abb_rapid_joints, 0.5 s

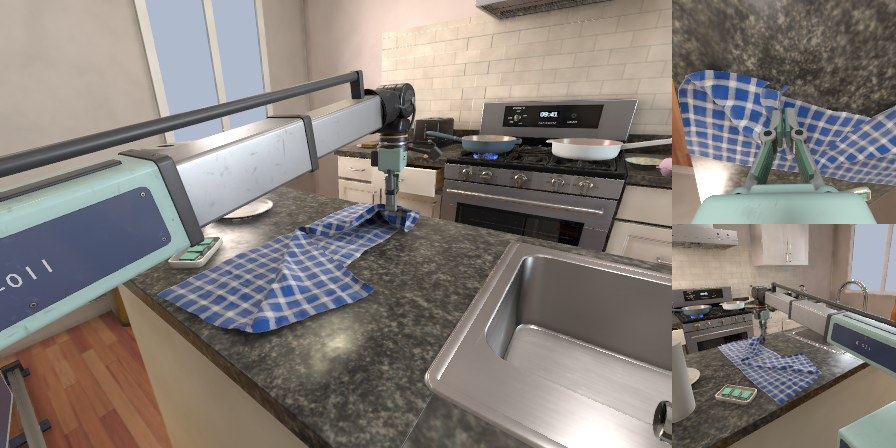R joints -10 99 180 180 -1 -100 73, 845 135 998, -1 -2 -100, -89 -45 2, 2. Torso joints 602. Base. Camera 283 -311 1232, 61 70 -37, 75 -66 -3
MoveAbsJ [-10.0,99.4,180.4,180.4,-1.2,-100.1,72.9], vmax, fine, tool0;
g_MoveTo 1.8;
Set_torso [601.8];
Set_base [0.0,0.0,0.0];

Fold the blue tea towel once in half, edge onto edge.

MoveAbsJ [-15.6,102.3,214.9,214.9,-7.1,-106.2,55.7], vmax, fine, tool0;
g_MoveTo 0.0;
